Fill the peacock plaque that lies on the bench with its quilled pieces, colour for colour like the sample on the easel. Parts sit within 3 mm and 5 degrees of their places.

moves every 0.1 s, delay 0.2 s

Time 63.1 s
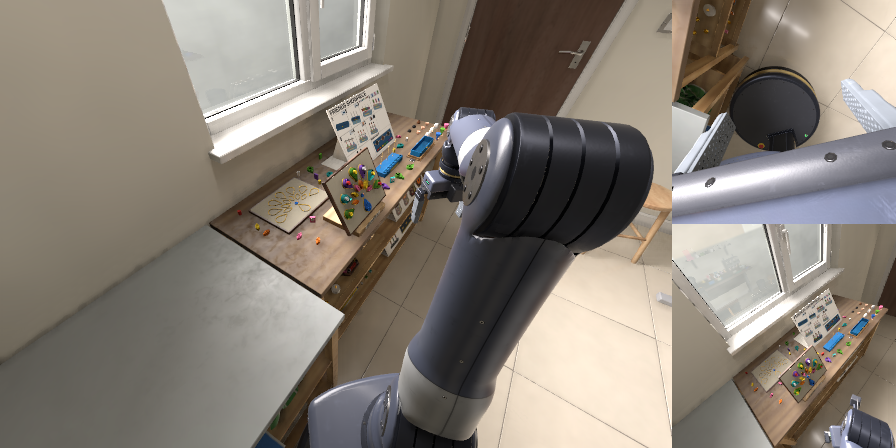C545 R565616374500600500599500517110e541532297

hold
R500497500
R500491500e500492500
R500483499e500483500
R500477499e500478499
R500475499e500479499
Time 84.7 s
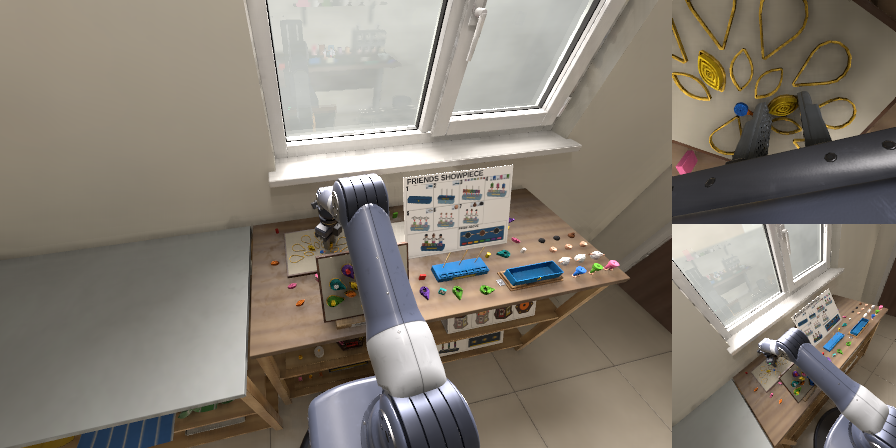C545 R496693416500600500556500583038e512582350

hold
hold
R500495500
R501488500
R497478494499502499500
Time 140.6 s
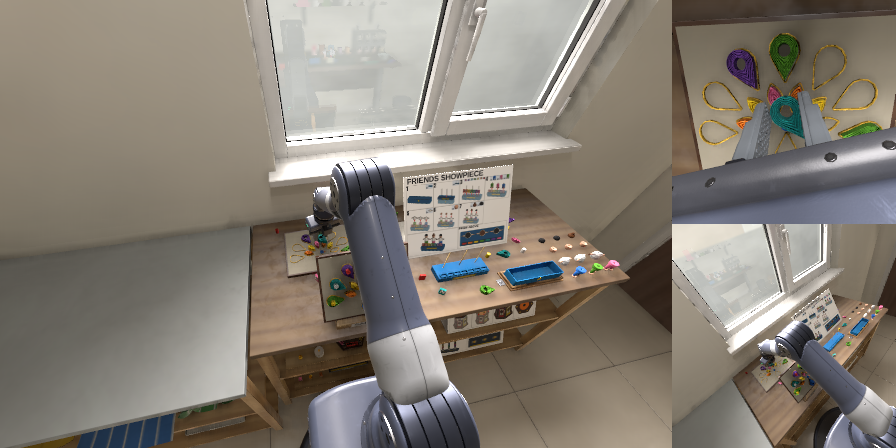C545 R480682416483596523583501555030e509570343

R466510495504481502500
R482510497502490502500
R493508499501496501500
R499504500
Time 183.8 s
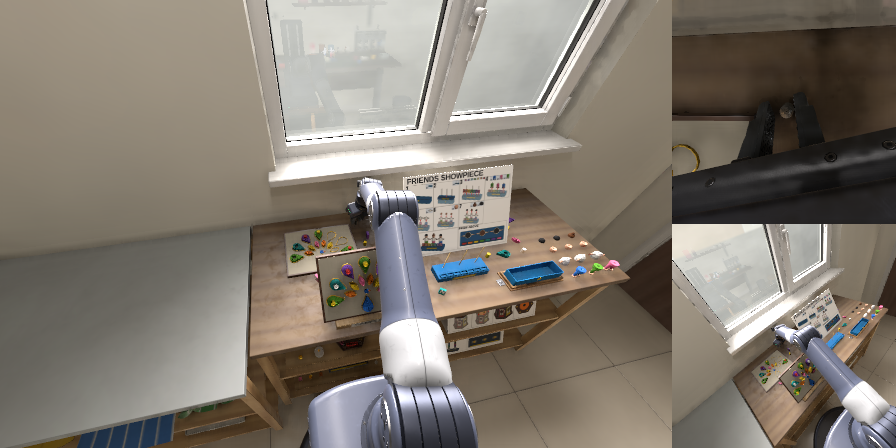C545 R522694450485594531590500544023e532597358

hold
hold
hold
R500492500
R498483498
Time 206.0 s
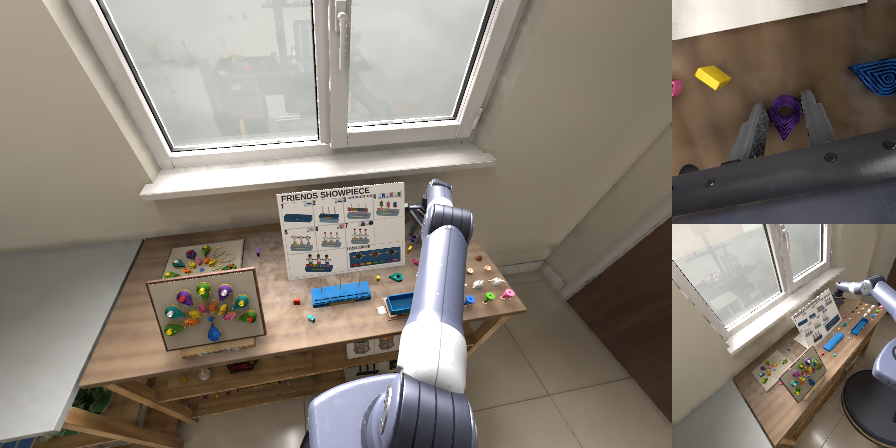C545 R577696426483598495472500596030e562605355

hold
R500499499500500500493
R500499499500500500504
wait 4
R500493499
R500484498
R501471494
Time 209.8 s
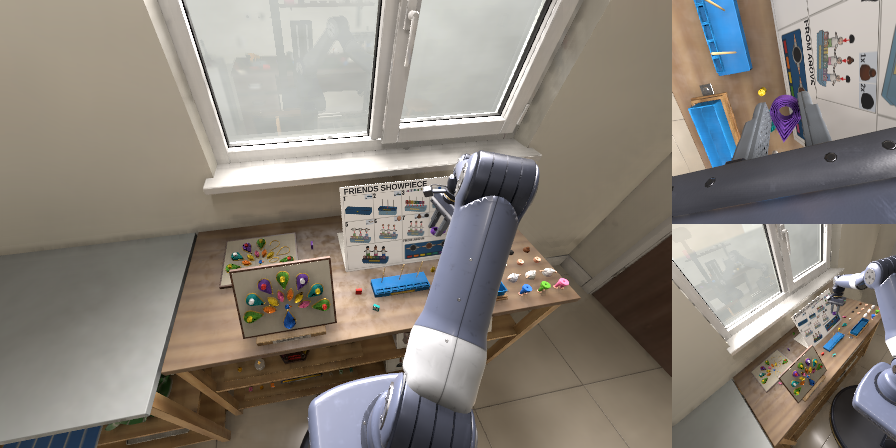C545 R581658401483598495472500596030e561562335

R493499496500502500500
R486499493500505499500
R473499488500509498500
R461500483499513498500
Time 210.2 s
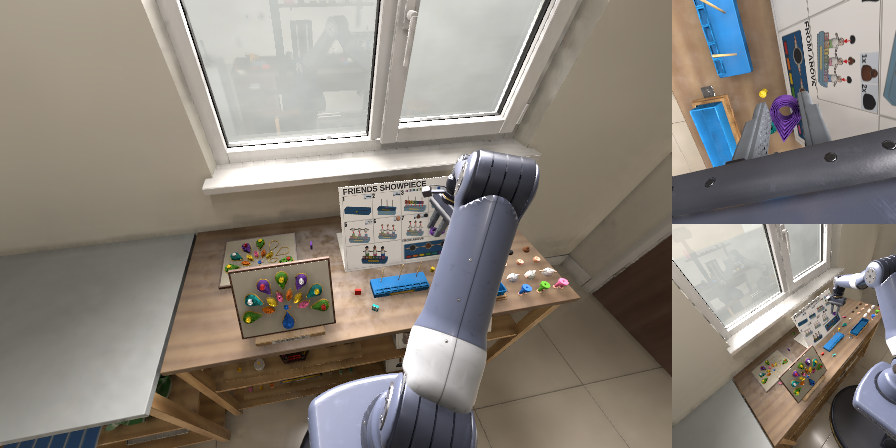C545 R579658400483599496476500597030e559560334

R452499480499517498500
R446499480500520499500
R443499482500520499500
R441499486500521498500
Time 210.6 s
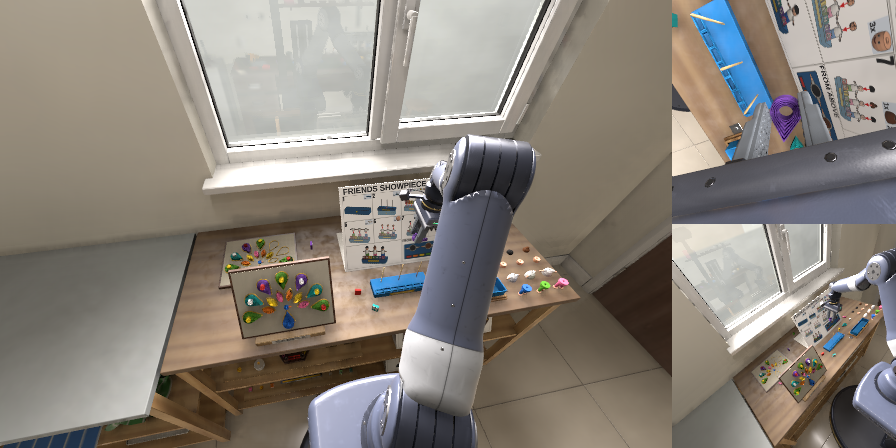C545 R559658393486599499500501600030e549550327

R441499492500522498500
R440499496500523499500
R440500502500523500500
R440500507500523500500
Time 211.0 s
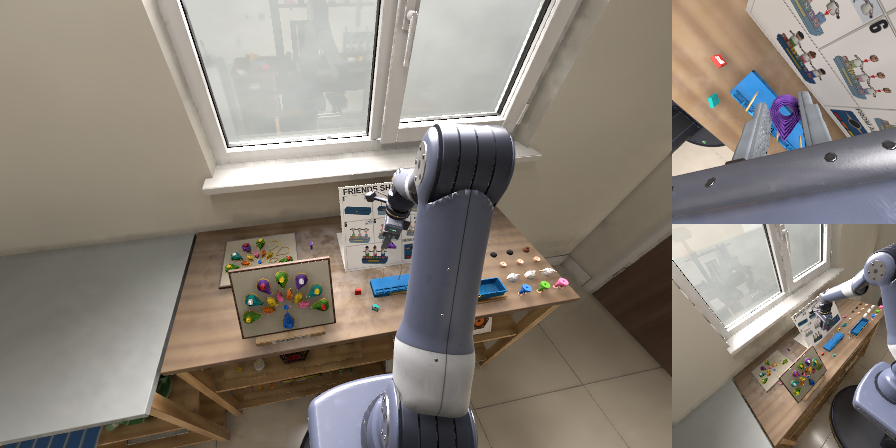C545 R533658389490599503533501594030e536545323

R441499512500523500500
R443499515501522500500
R444499518501522500500
R443499521502523501500
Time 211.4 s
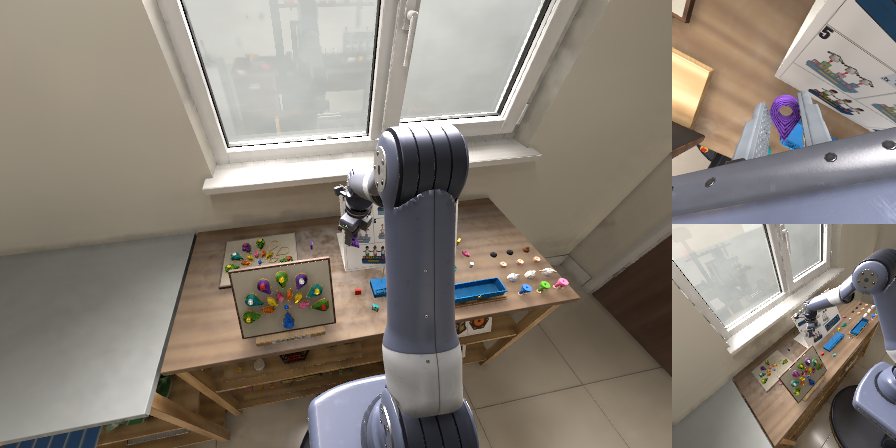C545 R507658394492600506563500578030e523547325

R444499521502523501500
R445499521502522501500
R445499521502522501500
R444500521502522501500
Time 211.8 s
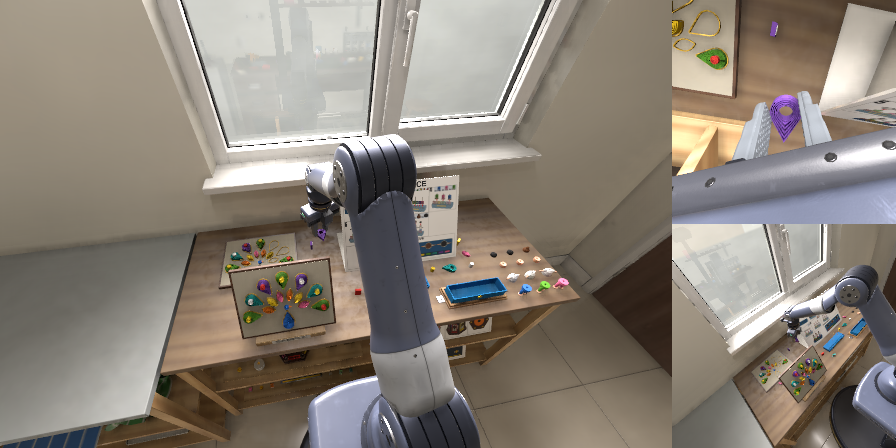C545 R482658403495599511585498552030e510554330

R445501521502522502500
R445504521503522502500
R450516519503520502500
R458530516502517502500
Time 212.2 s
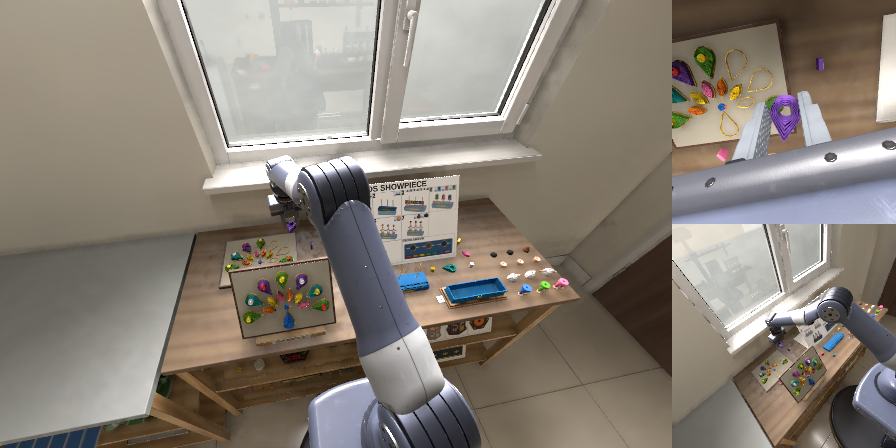C545 R457659413499599514598498521030e496569336

R470543512502513502500
R480550508502508501500
R491544504501504501500
R497534501
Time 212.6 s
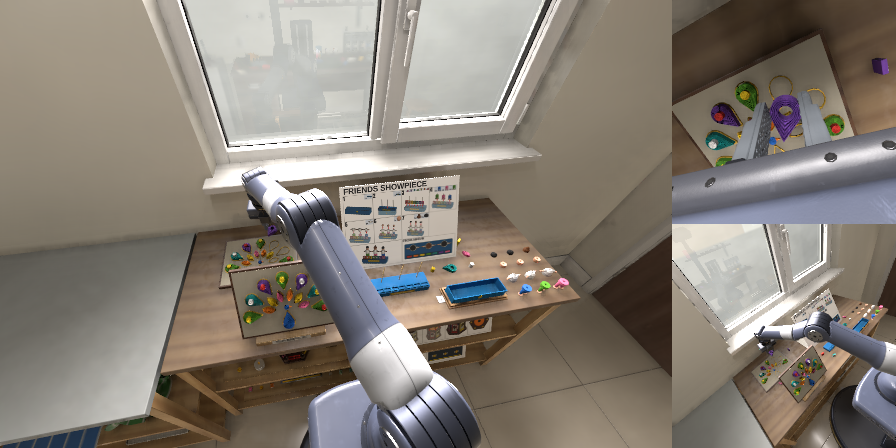C545 R443677419500599517600499501030e486590342

R500521500
R501511500501500500500
R501504500
hold
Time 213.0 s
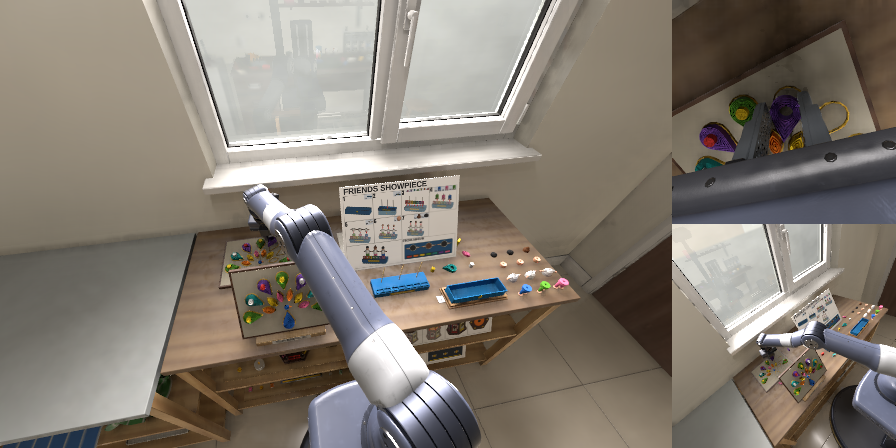C545 R441688419500598517600500500030e485597343

hold
R503503499
R504507500500501500500
R503507500
R501505500
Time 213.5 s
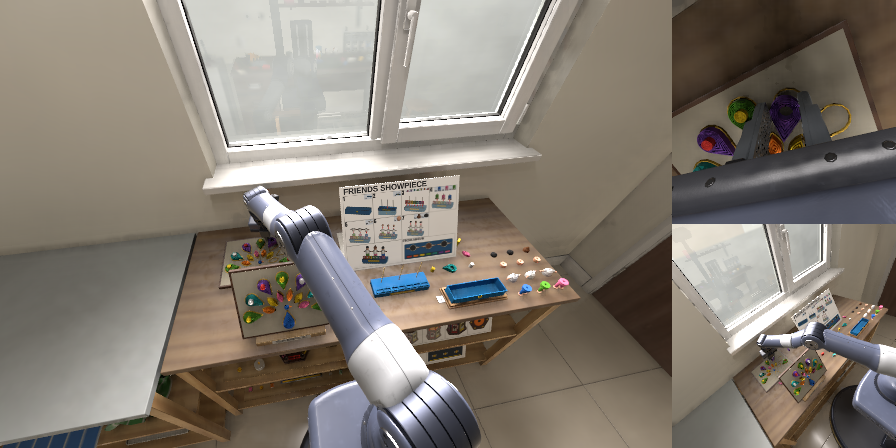C545 R442689419500598518600500499030e485598344

R501504499
R501503499
hold
hold
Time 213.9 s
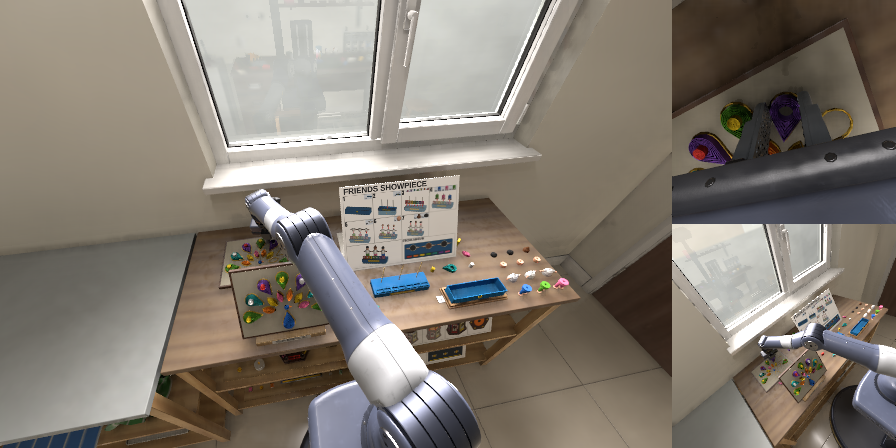C545 R442692419501598518600500499030e484600344

R501500499500500500515
R501500499500500500505
hold
hold
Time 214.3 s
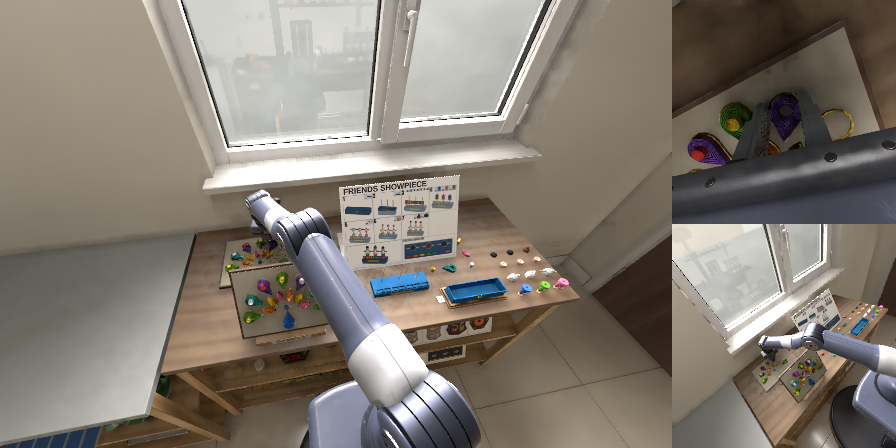C545 R442692419501598517600500499039e484600344

R501495500
R501490500
R503488498
R509489495
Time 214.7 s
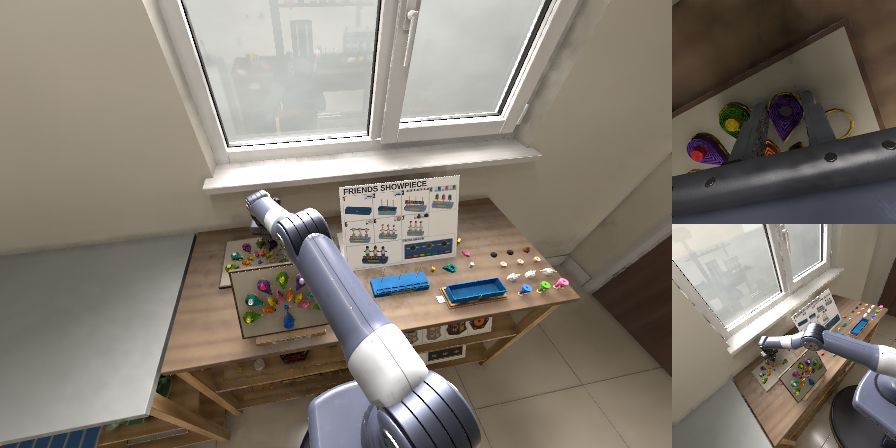C545 R442691419501598518600500499035e485599344

R519485491
R531477485
R541471481499499501489
R547469479498499502500
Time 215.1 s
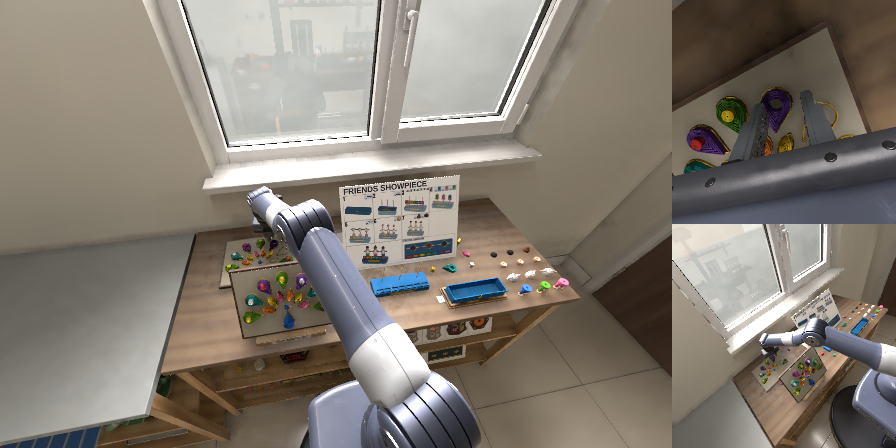C545 R448686417500598518600500499035e489585342

R549470479497499502500
R551471479497499502500
R553473480496498502500
R556476481495497502500
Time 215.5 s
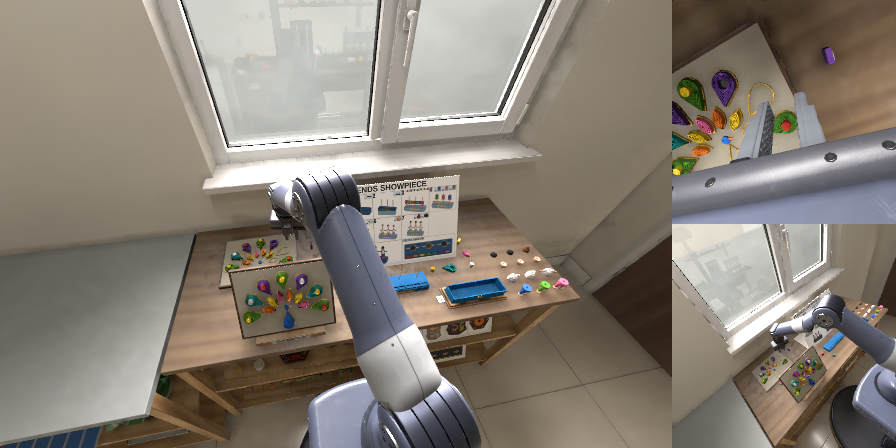C545 R468673408497599515600503500024e502564335

R558481483494497501500
R560486485493496499500
R562491487493495498500
R564495490494495496500
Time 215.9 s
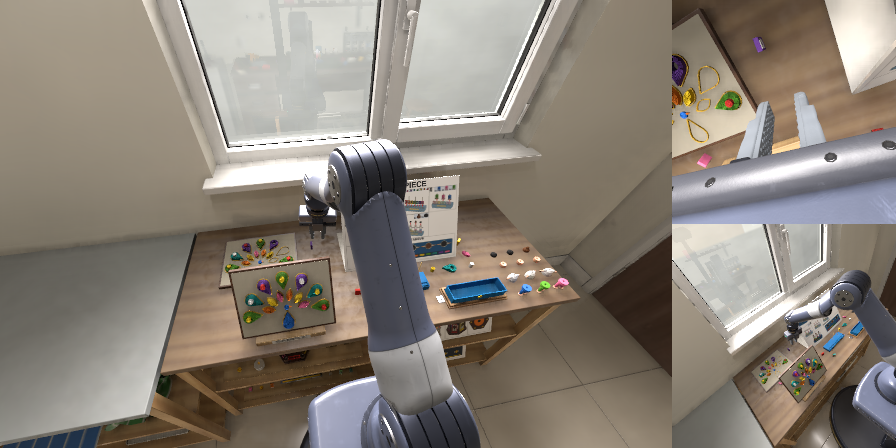C545 R492663400494600508600505504024e516553330

R563499492494495495500
R563501493495494494500
R566504495496493494500
R564505496496492495500
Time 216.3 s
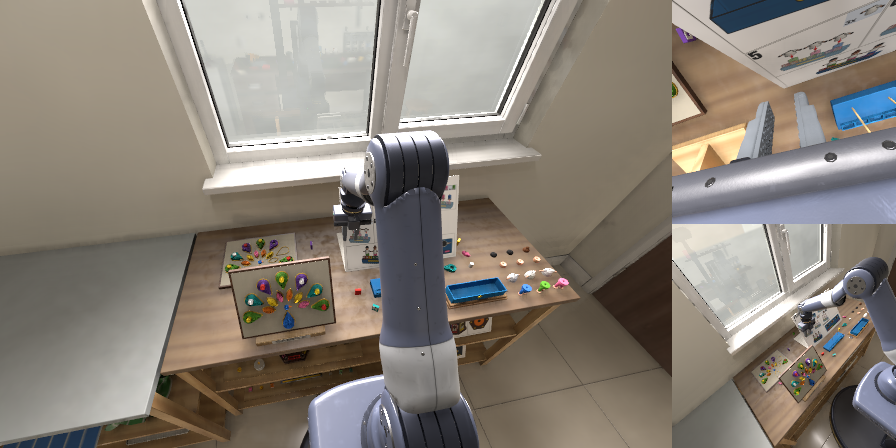C545 R519662396499600499599501512024e528551330

R563506498497491496500
R563507498498490498500
R564508499499489499500
R564507500499488499500
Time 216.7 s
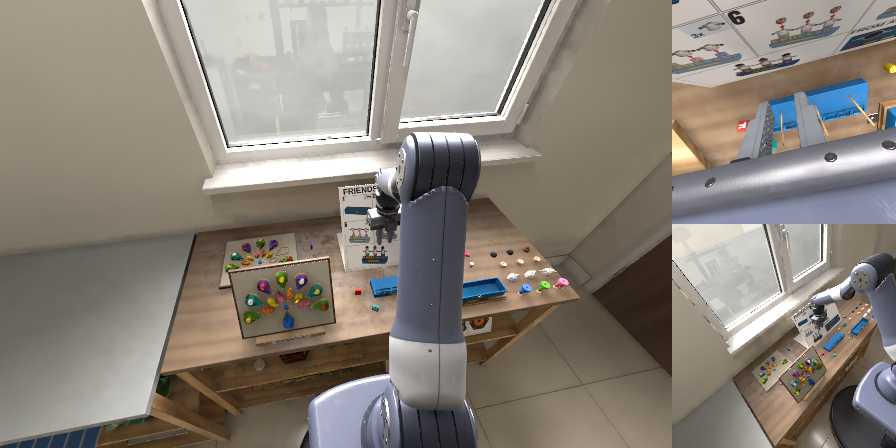C545 R547664394506600494597496525024e540553332

R562507501500488500500
R560509502501488501500
R561511503501487502500
R560512505501487502500
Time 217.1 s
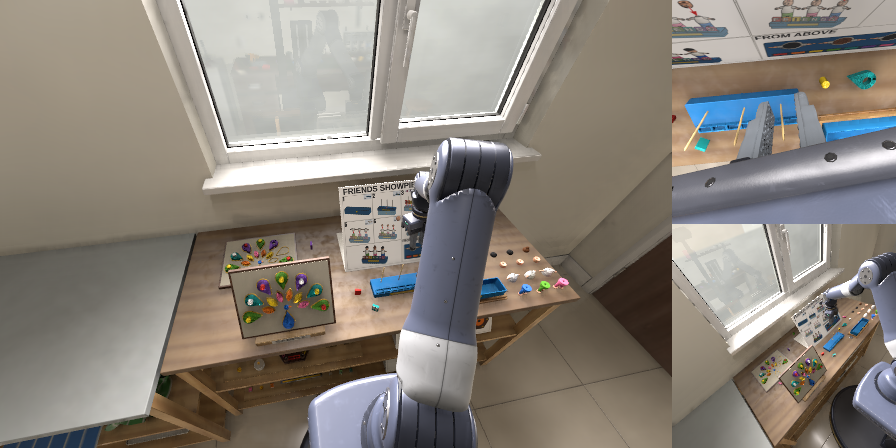C545 R574668395506600495591497542024e554558334

R558515507502488502500
R557518509502489502500
R552520511502490502500
R546523513502492501500
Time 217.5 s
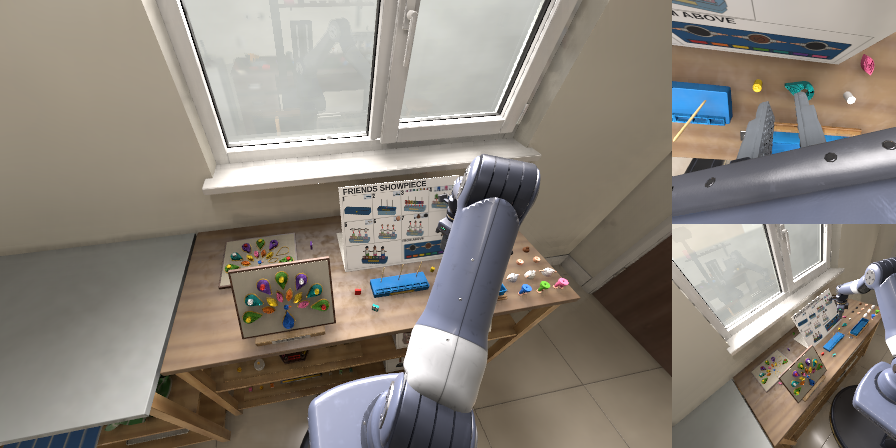C545 R600674397502600497581500558024e569570337

R538524514502494501500
R529522514
R519517511501499500500
R510511507
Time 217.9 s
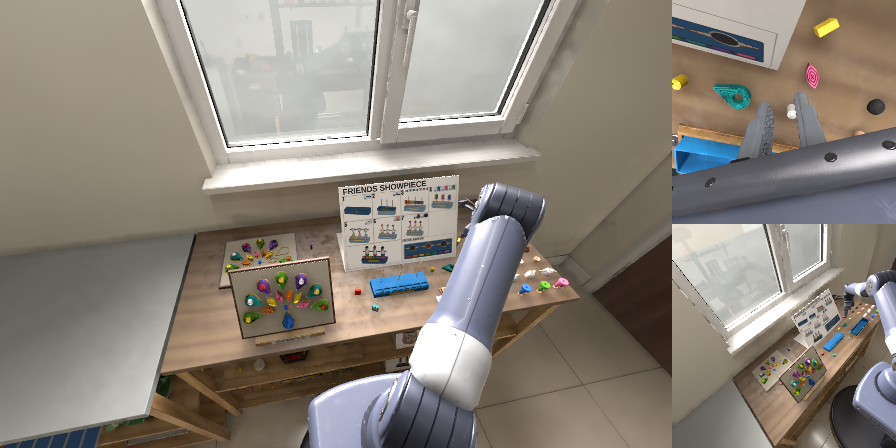C545 R619685403500600499574501567024e580588341

R505505503
R501501501
hold
hold
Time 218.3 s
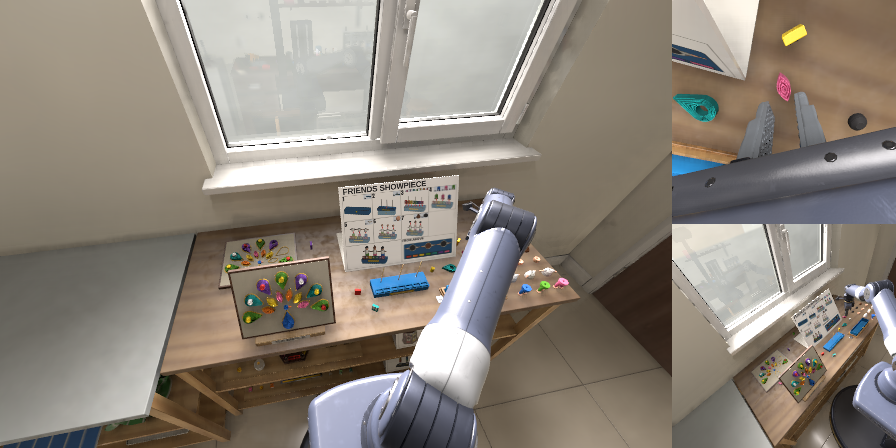C545 R624689406500600500574500567024e581594342

hold
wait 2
R498499499
hold
hold
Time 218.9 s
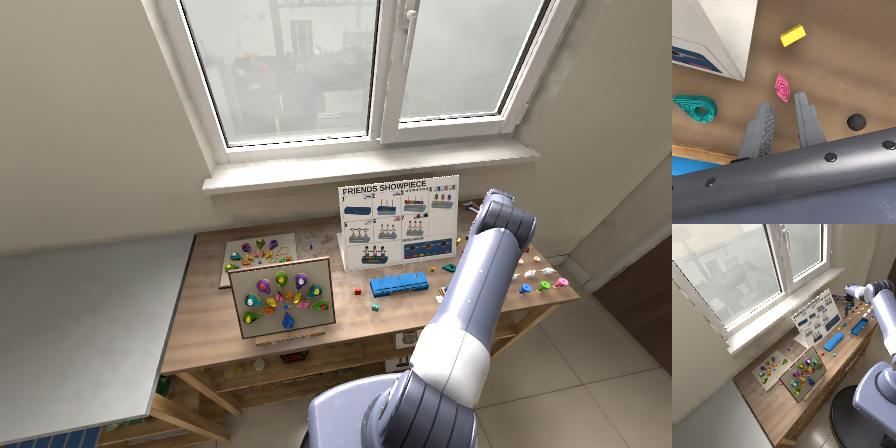C545 R624689406500600500574500567024e581594342

hold
R500504499
R500510500
R500513500500501500500
R500513500
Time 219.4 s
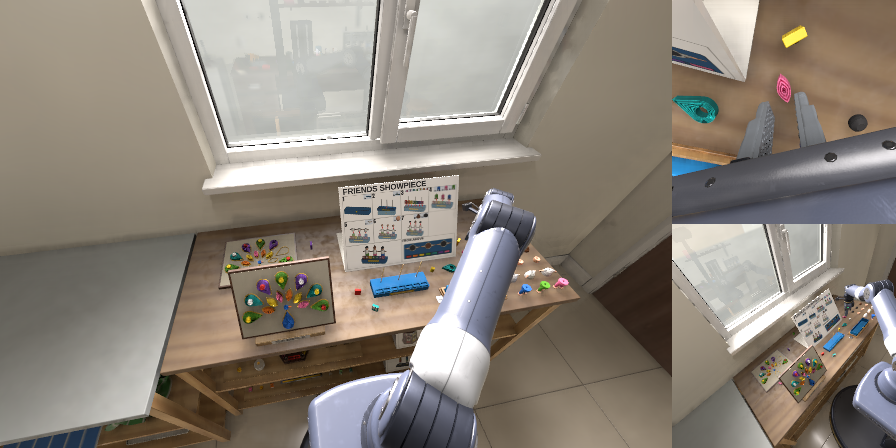C545 R623691406500600500574500567024e581595343

R500510500
R500505500
hold
R499500499
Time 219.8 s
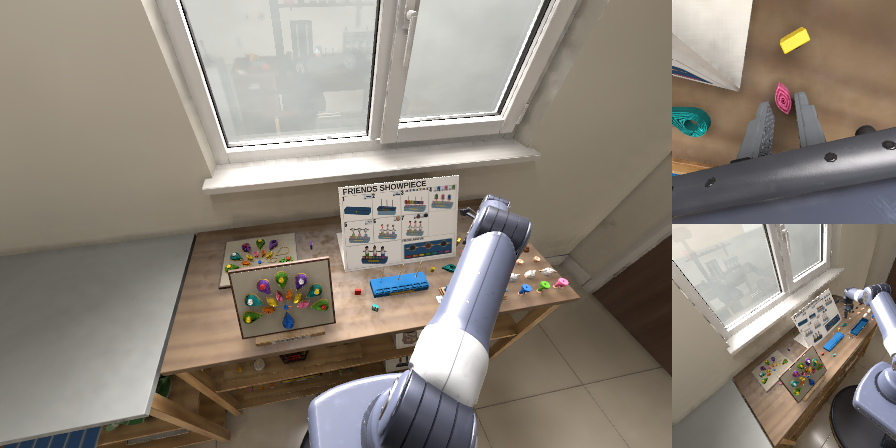C545 R624696406500600500575500567024e582599343

R499499499500501500486
hold
hold
hold
